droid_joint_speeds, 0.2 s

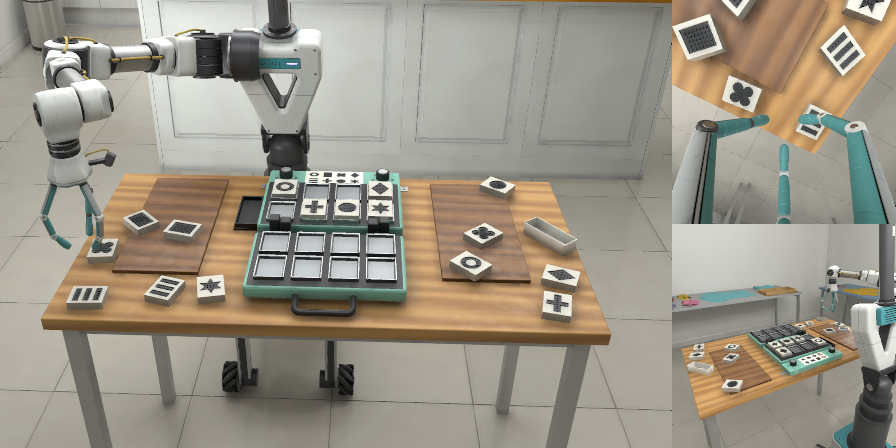R joints 119 47 -100 81 101 -94 34, 711 -352 105, 1 0 -100, 100 -2 1, 52, tips 0 -32 199, 28 16 199, -28 16 199. Torso joints 200. Base. Camera 2008 233 976, -85 -4 -53, -5 100 0

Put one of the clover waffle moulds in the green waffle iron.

[0.00, 0.06, 0.01, 0.14, -0.05, -0.02, -0.23, 0.67, 0.000, -0.019, 0.000, 0.016, 0.005, -0.001, -0.014, 0.009, 0.000, 0.000, 0.000, 0.000, 0.00]
